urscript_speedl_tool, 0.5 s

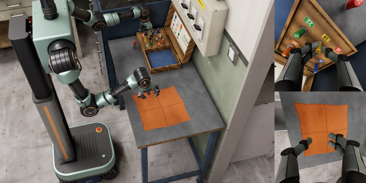R 31 1322 1098, 17 95 26, 94 -24 23, 43, tips 0 -31 145, 12 29 146, -12 29 146. L 36 1397 1708, 14 99 5, -80 8 60, 3, tips 0 9 145, 12 -11 146, -12 -11 147. Base. Camera 2267, -2 76 65, 100 3 0

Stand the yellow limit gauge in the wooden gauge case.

speedl(in_tool([0.000, 0.000, 0.000, 0.00, 0.00, 0.00]), a=5) # right
rq_move(167) # right
set_thumb([0.000, 0.000, 0.000]) # right
set_index([0.000, 0.000, 0.000]) # right
set_middle([0.000, 0.000, 0.000]) # right
speedl(in_tool([-0.001, -0.001, -0.008, 0.00, 0.00, 0.00]), a=5) # left
rq_move(213) # left
set_thumb([0.000, 0.033, 0.004]) # left
set_index([0.000, -0.028, 0.003]) # left
set_middle([0.000, -0.030, 0.005]) # left
set_base([0.000, 0.000, 0.000])
